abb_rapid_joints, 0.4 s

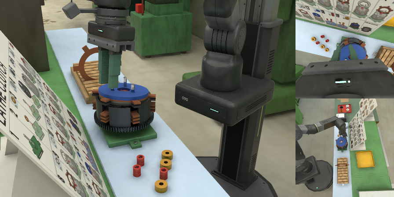R joints -14 34 72 0 66 19, 625 71 160, 15 4 -99, -9 -99 -5, 27. Torso joints 390. Base. Camera 1024 593 429, -64 -64 -43, -71 70 0
MoveAbsJ [-13.7,33.6,71.9,0.1,65.6,19.3], vmax, fine, tool0;
g_MoveTo 26.6;
Set_torso [390.4];
Set_base [0.0,0.0,0.0];

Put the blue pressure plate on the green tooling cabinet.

MoveAbsJ [-14.6,30.4,77.1,0.4,64.1,56.8], vmax, fine, tool0;
g_MoveTo 55.9;
Set_base [0.1,0.0,0.0];
